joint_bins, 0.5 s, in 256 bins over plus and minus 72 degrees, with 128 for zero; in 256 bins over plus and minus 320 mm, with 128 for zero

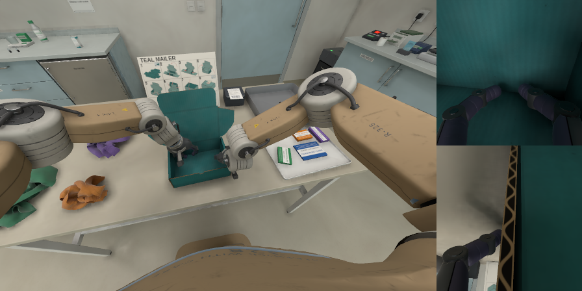R joints 91 4 -126 97 -52 -45 85, 482 -105 21, 65 4 -76, -10 99 -3, 7, tips 0 -13 145, 0 10 146. L joints 89 3 -111 68 -52 -5 71, 502 49 26, 27 -20 -94, -4 98 -22, 21, tips 0 20 147, 0 -18 146. Torso joints 496. Base. Head -10 50. Camera 99 -13 560, 63 -11 -77, -17 -99 0

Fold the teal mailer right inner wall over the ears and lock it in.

127 132 129 129 131 128 122 42 128 124 128 128 133 129 128 126 128 126 127 128 129 41 128 128 128 128 128 128 128 128 128 128 128 128
